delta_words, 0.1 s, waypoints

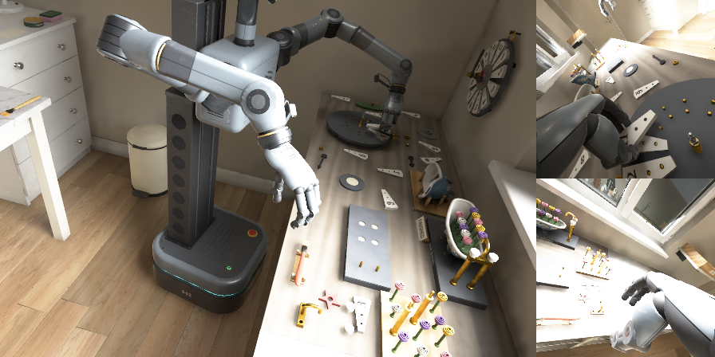R 120 495 573, 0 100 -1, 72 0 -69, 57, tips 17 10 123, 27 83 125, 6 84 125, -16 84 121. L 581 687 1366, 1 100 -1, 20 1 98, 31, tips 17 -22 123, 25 -69 125, 6 -69 125, -14 -43 56. Base. Camera 1530, 9 60 80, 99 -15 0

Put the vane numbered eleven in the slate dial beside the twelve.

R right 0 tipaway 0 open 1t501501500i500500500m500500500r500500500 L right 24 down 2 away 77 ccw 13 close 14t503473492i499512497m500513496r500500500 B500500500
